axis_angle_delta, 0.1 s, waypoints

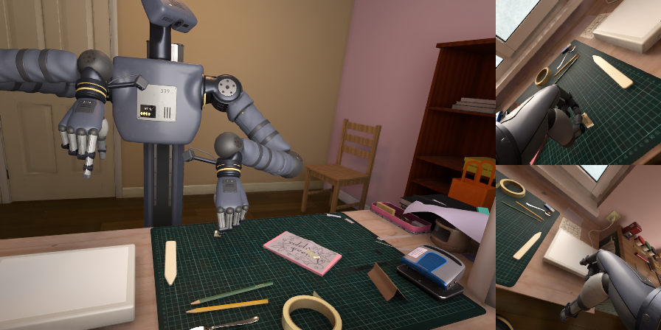R 472 -80 186, -7 0 -100, 100 3 -7, 70, tips 15 -12 123, 15 102 125, 6 43 75, -10 40 66, -21 39 59. L 481 205 24, -3 0 -100, -100 -4 3, 0, tips 17 -39 107, 20 -50 107, 7 -44 64, -10 -41 57, -22 -41 52. Camera 1128 141 384, -95 17 -27, 15 99 9

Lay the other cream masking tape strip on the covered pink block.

right position: 0.0 0.0 0.0; gripper: 7.0; thumb: 0.0 0.0 0.0; index: 0.0 0.3 -0.1; middle: 0.0 0.1 0.0; ring: 0.0 0.0 0.1; little: 0.0 0.0 0.0
left position: -0.5 0.0 1.6; rotation: -0.53 -0.84 0.11 0.5; gripper: 0.1; thumb: 0.2 -1.3 -0.8; index: 0.2 1.1 -0.8; middle: 0.0 -0.1 -0.1; ring: 0.0 0.0 0.0; little: 0.0 -0.1 -0.1
